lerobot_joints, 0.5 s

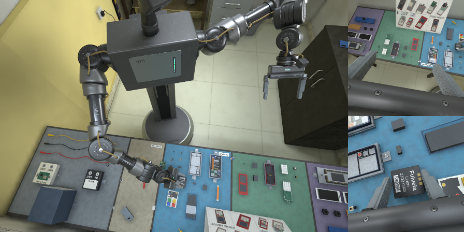R joints 65 11 -107 65 -24 -3 -108, 591 28 32, 23 57 -79, 93 -38 0, 58. L joints 55 112 -20 144 -65 7 -60, 369 473 504, 71 -5 -70, -26 -94 -20, 110. Torso joints 857. Base. Camera 644 2 1113, -40 5 -91, 17 98 -3
{"right_j1.pos": 65.1, "right_j2.pos": 10.5, "right_j3.pos": -106.9, "right_j4.pos": 65.1, "right_j5.pos": -23.6, "right_j6.pos": -2.7, "right_j7.pos": -108.4, "right_grip.pos": 52, "left_j1.pos": 55.1, "left_j2.pos": 111.5, "left_j3.pos": -20.1, "left_j4.pos": 143.6, "left_j5.pos": -65.5, "left_j6.pos": 7.0, "left_j7.pos": -60.2, "left_grip.pos": 100, "t1.pos": 857.0, "forward.pos": 0.0, "left.pos": 0.0, "turn_left.pos": 0.0}

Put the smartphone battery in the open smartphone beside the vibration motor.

{"right_j1.pos": 66.1, "right_j2.pos": 8.0, "right_j3.pos": -105.8, "right_j4.pos": 75.9, "right_j5.pos": -26.6, "right_j6.pos": -12.7, "right_j7.pos": -103.5, "right_grip.pos": 52, "left_j1.pos": 55.3, "left_j2.pos": 111.6, "left_j3.pos": -20.3, "left_j4.pos": 143.5, "left_j5.pos": -65.4, "left_j6.pos": 7.1, "left_j7.pos": -60.3, "left_grip.pos": 100, "t1.pos": 856.9, "forward.pos": 0.0, "left.pos": 0.0, "turn_left.pos": 0.0}
